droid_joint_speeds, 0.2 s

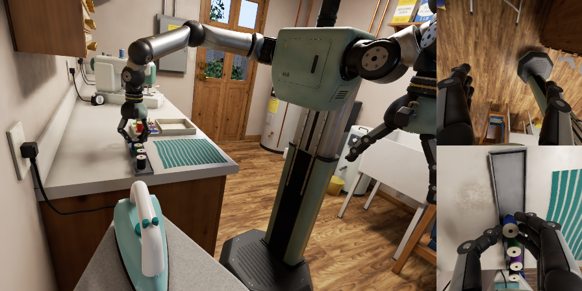R joints 97 24 -121 61 -67 19 -44, 661 -255 49, 1 0 -100, -99 11 -1, 24, tips 0 -19 144, 23 17 146, 0 22 147, -23 17 146. L joints 6 125 -8 131 -65 25 -138, 349 438 221, 0 0 -100, 0 -100 0, 126, tips 0 76 145, 23 -74 147, 0 -74 147, -23 -74 147. Torso joints 823. Base. Camera 855 566 391, -54 -75 -38, -84 53 12

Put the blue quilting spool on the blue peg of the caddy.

[0.00, 0.00, 0.00, 0.00, 0.00, 0.00, 0.00, 0.93, 0.000, -0.004, 0.005, 0.000, 0.000, 0.000, 0.000, -0.008, -0.002, 0.000, 0.000, 0.000, 0.00, 0.00, 0.00, 0.00, 0.00, 0.00, 0.00, 0.00, 0.000, 0.000, 0.000, 0.000, 0.000, 0.000, 0.000, 0.000, 0.000, 0.000, 0.000, 0.000, 0.000, 0.000, 0.000, 0.00]
